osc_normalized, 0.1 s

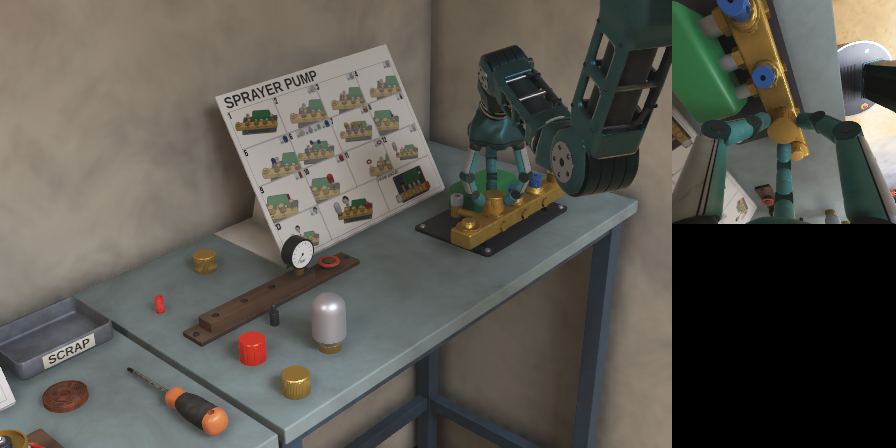R 454 -209 89, -1 0 -100, -71 71 0, 36, tips 0 -27 153, 22 13 153, -22 13 152. Base. Camera -405 896 707, 68 -59 -44, -67 -74 -3

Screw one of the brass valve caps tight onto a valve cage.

[0.000, 0.000, 0.000, -0.001, -0.003, -0.057, 0.73, 0.000, 0.040, -0.011, -0.045, -0.026, -0.023, 0.040, -0.027, -0.018, 0.000, 0.000, 0.000]
